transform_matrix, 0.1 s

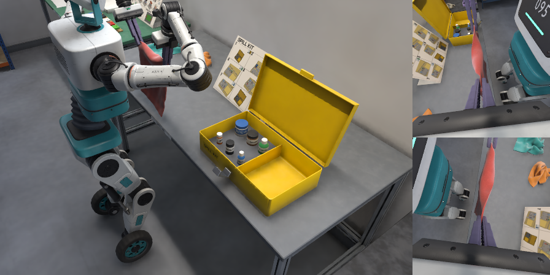R 313 -128 305, 0 31 -95, 100 1 0, 3. L 310 127 304, 1 -61 -79, -100 -1 -1, 7. Base. Camera -256 -1285 994, 42 63 -65, 83 -56 -1
right matrix: -0.010 1.000 0.000 0.313 0.951 0.009 0.309 -0.128 0.309 0.003 -0.951 0.305; gripper: 0.003
left matrix: 0.002 -1.000 0.009 0.310 -0.791 -0.007 -0.612 0.127 0.612 -0.006 -0.791 0.304; gripper: 0.007
base: 0.000 0.000 0.000

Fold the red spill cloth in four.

right matrix: -0.008 1.000 -0.003 0.305 0.951 0.009 0.309 -0.129 0.309 0.000 -0.951 0.302; gripper: 0.000
left matrix: 0.000 -1.000 0.004 0.302 -0.791 -0.002 -0.611 0.129 0.611 -0.003 -0.791 0.300; gripper: 0.006
